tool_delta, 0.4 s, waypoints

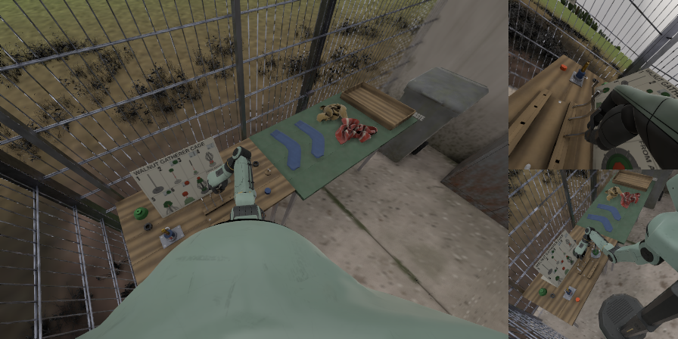R -192 884 456, -12 99 -6, -93 -14 -34, 0, tips 19 45 149, 22 65 151, 8 52 89, -14 49 79. Base. Camera 979, 0 83 56, 100 0 0

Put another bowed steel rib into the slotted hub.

R500501489t502516495i503486494m500500494r500500495 B500500500
